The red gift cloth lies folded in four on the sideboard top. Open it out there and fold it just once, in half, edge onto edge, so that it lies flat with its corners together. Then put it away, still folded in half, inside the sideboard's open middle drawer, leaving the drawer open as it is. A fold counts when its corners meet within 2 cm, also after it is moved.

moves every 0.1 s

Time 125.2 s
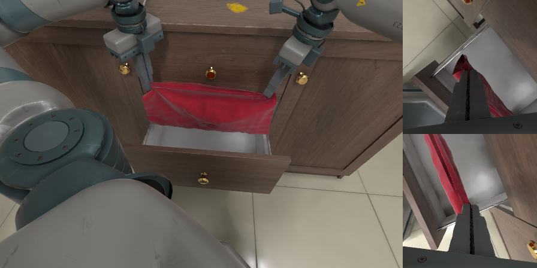C552 R543595362483597514560499580002e597534278 L458596370499600508563494578002e379548348

R500524499e498529501 L500524499e502529502
R500521499e498527501 L500521499e502529502
R500517499e498522501 L500517499e502523502
R501512499e498516501 L500513499e501516501
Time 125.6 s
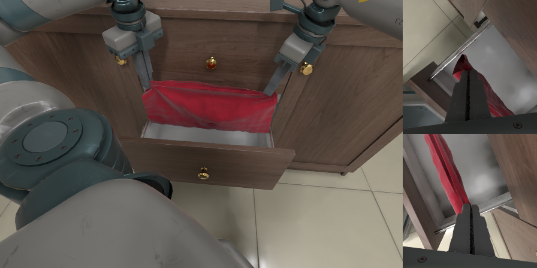C552 R543594362483597514560499580002e596534278 L458595370499600508563494578002e379549349

R501507499e498509501 Le501509501
hold
R500501499
hold
hold
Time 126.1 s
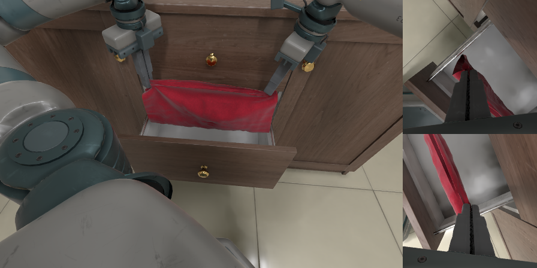C552 R543593362483597514560499580002e596534278 L458594370499600508563494578002e379549349

R499510490499496498500 L498509490495498502500
R498520481498491496500 L497520481491495503500
R496534471496485494500 L496533472486492505500
R495543466496481493500 L496542467483490505500
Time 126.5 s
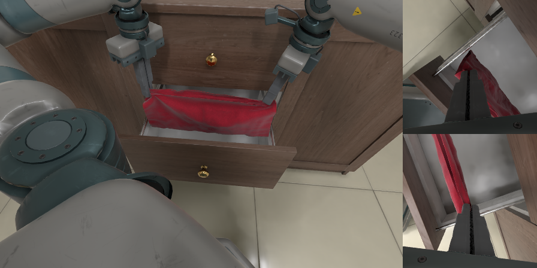C552 R542598358485598512554498584002e598536278 L458599366496600501560502580002e379549349

R494551464495477492500 L495549465482488506500
R495555464496476492500 L495553465483488506500
R496554470497476492500 L495553470486488506500
R497551477499477494500 L497550478489489505500
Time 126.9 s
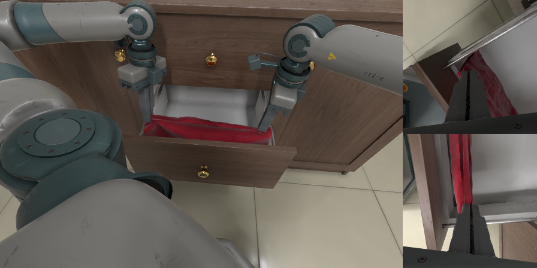C552 R540617346493600504528498596002e599543278 L456618355490597479547523585002e380548350

R498546490501478497500 L498545490496490504500
R500542501502479499500 L500540503502491504500
R501538514503479501500 L501536515509493505500
R503535523503479501500 L502534525514494506500
